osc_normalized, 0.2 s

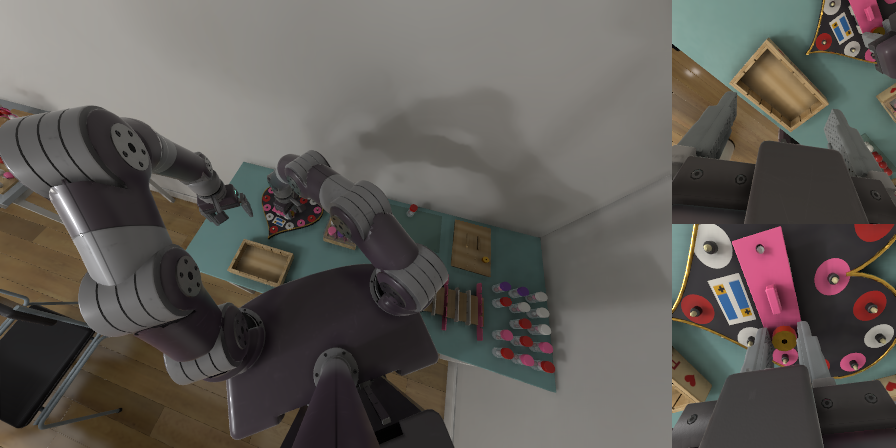R 509 23 53, 0 0 -100, 69 -72 0, 28. L 426 190 259, 0 0 -100, 0 -100 0, 94. Base. Head -17 63. Camera 4 -18 880, 43 -14 -89, -30 -95 0

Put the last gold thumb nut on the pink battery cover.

[-0.009, -0.005, 0.100, 0.000, 0.001, -0.012, 0.40, 0.000, 0.000, 0.000, 0.000, 0.000, 0.000, -1.00, 0.000, 0.000, 0.000, 0.000, 0.000]
